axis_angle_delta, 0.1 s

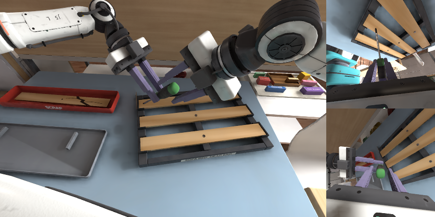R 440 86 237, 24 63 -74, -26 -69 -67, 55. L 454 125 196, -24 -66 -71, 94 -34 0, 27. Base. Head 16 48. Camera 146 22 499, 64 18 -75, 27 -96 0

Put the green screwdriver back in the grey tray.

right position: -1.4 -3.5 3.3; rotation: -0.55 0.54 0.64 0.1
left position: 0.0 0.0 0.0; rotation: -0.03 -0.97 0.25 0.1; gripper: 0.0
base: 0.0 0.0 0.0
